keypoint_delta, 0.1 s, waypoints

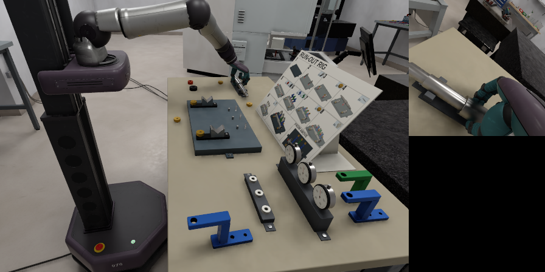R 202 445 1206, 0 100 0, 99 0 14, 27, tips 15 25 124, 23 68 125, 7 67 125, -10 42 56, -22 42 51. Base. Camera 1331, 2 55 84, 100 -4 0

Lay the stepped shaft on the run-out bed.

R499482499515499502486499498t505542480i498478492m498477490r500500500l500500500 B500500500
